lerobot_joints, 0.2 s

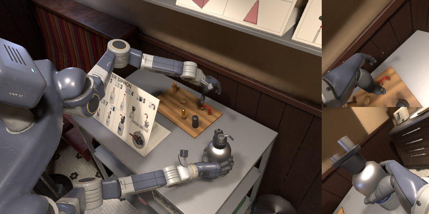R joints -85 43 86 56 -29 8 61, 551 203 973, 51 81 -30, 85 -53 1, 90, tips 16 -10 123, 22 95 125, 5 95 126, -12 95 122, -26 90 109. L joints 68 85 -109 70 60 -44 56, 558 516 1009, 0 0 -100, -82 -57 0, 86, tips 15 4 124, 24 -98 125, 6 -97 125, -10 -40 66, -21 -39 60. Torso joints 716. Base. Camera 401 -404 1902, -7 70 -71, 99 -1 -11
{"right_j1.pos": -85.0, "right_j2.pos": 43.3, "right_j3.pos": 85.8, "right_j4.pos": 56.0, "right_j5.pos": -29.1, "right_j6.pos": 8.4, "right_j7.pos": 61.2, "right_grip.pos": 94, "right_thumb_x.pos": 16.2, "right_thumb_y.pos": -10.2, "right_thumb_z.pos": 123.3, "right_index_x.pos": 22.4, "right_index_y.pos": 94.7, "right_index_z.pos": 125.2, "right_middle_x.pos": 5.0, "right_middle_y.pos": 94.6, "right_middle_z.pos": 126.1, "right_ring_x.pos": -11.5, "right_ring_y.pos": 95.1, "right_ring_z.pos": 122.4, "right_little_x.pos": -26.1, "right_little_y.pos": 90.3, "right_little_z.pos": 108.7, "left_j1.pos": 68.2, "left_j2.pos": 84.8, "left_j3.pos": -108.6, "left_j4.pos": 70.3, "left_j5.pos": 59.6, "left_j6.pos": -44.4, "left_j7.pos": 55.6, "left_grip.pos": 90, "left_thumb_x.pos": 15.2, "left_thumb_y.pos": 3.9, "left_thumb_z.pos": 124.5, "left_index_x.pos": 23.9, "left_index_y.pos": -97.6, "left_index_z.pos": 125.5, "left_middle_x.pos": 6.2, "left_middle_y.pos": -97.3, "left_middle_z.pos": 125.3, "left_ring_x.pos": -9.9, "left_ring_y.pos": -40.0, "left_ring_z.pos": 66.1, "left_little_x.pos": -21.3, "left_little_y.pos": -38.7, "left_little_z.pos": 59.9, "t1.pos": 716.4, "forward.pos": 0.0, "left.pos": 0.0, "turn_left.pos": 0.0}

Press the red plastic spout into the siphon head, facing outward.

{"right_j1.pos": -84.9, "right_j2.pos": 42.8, "right_j3.pos": 85.3, "right_j4.pos": 55.7, "right_j5.pos": -28.9, "right_j6.pos": 7.7, "right_j7.pos": 61.8, "right_grip.pos": 78, "right_thumb_x.pos": 10.6, "right_thumb_y.pos": 33.9, "right_thumb_z.pos": 125.3, "right_index_x.pos": 21.3, "right_index_y.pos": 70.7, "right_index_z.pos": 125.2, "right_middle_x.pos": 4.5, "right_middle_y.pos": 74.1, "right_middle_z.pos": 124.4, "right_ring_x.pos": -11.6, "right_ring_y.pos": 87.1, "right_ring_z.pos": 123.1, "right_little_x.pos": -25.5, "right_little_y.pos": 87.3, "right_little_z.pos": 109.8, "left_j1.pos": 65.8, "left_j2.pos": 81.7, "left_j3.pos": -111.0, "left_j4.pos": 65.5, "left_j5.pos": 55.8, "left_j6.pos": -43.7, "left_j7.pos": 62.4, "left_grip.pos": 90, "left_thumb_x.pos": 15.0, "left_thumb_y.pos": 3.7, "left_thumb_z.pos": 124.5, "left_index_x.pos": 23.2, "left_index_y.pos": -97.4, "left_index_z.pos": 125.4, "left_middle_x.pos": 6.2, "left_middle_y.pos": -97.5, "left_middle_z.pos": 125.3, "left_ring_x.pos": -9.9, "left_ring_y.pos": -40.1, "left_ring_z.pos": 65.6, "left_little_x.pos": -21.1, "left_little_y.pos": -38.6, "left_little_z.pos": 59.9, "t1.pos": 713.2, "forward.pos": 0.1, "left.pos": 0.0, "turn_left.pos": 0.0}
